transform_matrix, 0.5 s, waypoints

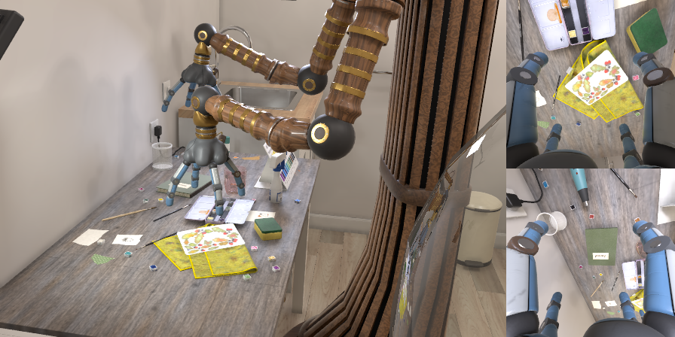R 630 -445 276, 15 1 -99, -33 94 -5, 195, tips 0 -110 179, 109 0 179, 0 109 179, -109 0 179. L 520 77 145, -1 0 -100, -90 -44 1, 195, tips 0 110 179, 110 0 179, 0 -110 179, -110 0 179. Base. Camera 342 1567 749, 3 -95 -33, -100 -4 3
right matrix: -0.930 -0.335 0.153 0.630 -0.338 0.941 0.006 -0.445 -0.147 -0.046 -0.988 0.276; gripper: 0.195; thumb: 0.000 -0.110 0.179; index: 0.109 0.000 0.179; middle: 0.000 0.109 0.179; ring: -0.109 0.000 0.179
left matrix: 0.436 -0.900 -0.007 0.520 -0.900 -0.436 0.000 0.077 -0.003 0.006 -1.000 0.145; gripper: 0.195; thumb: 0.000 0.110 0.179; index: 0.110 0.000 0.179; middle: 0.000 -0.110 0.179; ring: -0.110 0.000 0.179
base: 0.000 0.000 0.000

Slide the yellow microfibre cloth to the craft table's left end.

right matrix: -0.941 -0.339 0.000 0.562 -0.339 0.941 0.002 -0.457 0.000 0.002 -1.000 0.215
left matrix: 0.436 -0.900 -0.007 0.520 -0.900 -0.436 -0.001 0.077 -0.002 0.006 -1.000 0.146
